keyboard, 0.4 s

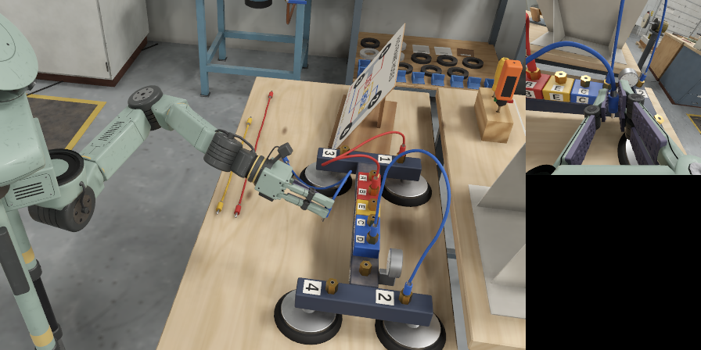R 142 818 926, 89 31 -32, -25 -27 -93, 13. Base. Camera 1023, 1 62 78, 100 -1 0

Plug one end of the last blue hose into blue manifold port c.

> d50 r11 w30 i8 e2 l13 x13
